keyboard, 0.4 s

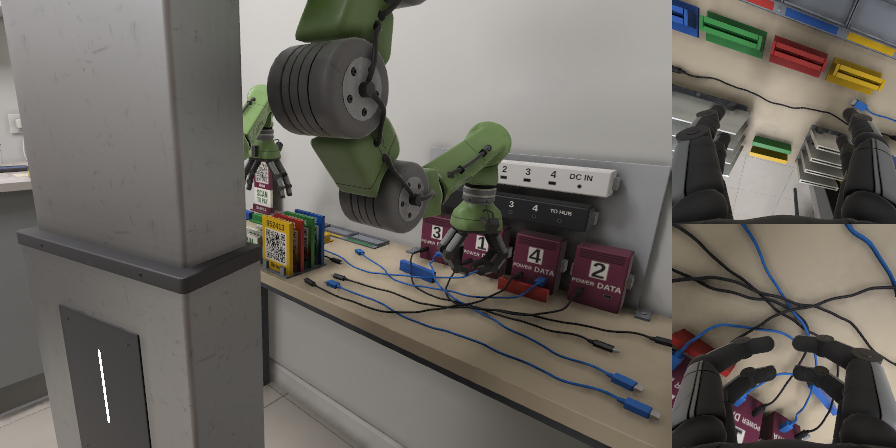R 281 305 777, 1 100 2, -100 1 -5, 17, tips 18 -17 131, 18 16 130, -18 17 130, -18 -17 131. L -207 224 1203, 0 100 2, 89 1 -46, 126, tips 18 74 147, 18 -74 147, -18 -74 147, -18 74 147. Base. Camera 367, 1 26 97, 100 -2 0

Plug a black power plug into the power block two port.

R> a92 f3 w37 q22
